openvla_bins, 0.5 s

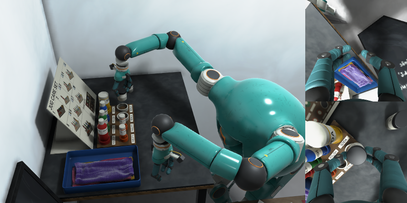R -158 -51 1698, -9 73 67, 63 -48 61, 39, tips 0 -28 145, 12 28 146, -12 29 146. L 35 260 1205, 2 79 61, -56 52 -65, 24, tips 0 21 145, 12 -20 146, -12 -21 146. Base. Camera 1110, -3 -79 -61

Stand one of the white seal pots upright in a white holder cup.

133 164 85 128 140 136 50 128 128 128 128 128 128 128 128 128 128 128 128 128 128 128 50 128 128 128 128 128 128 128 128 128 128 128 128
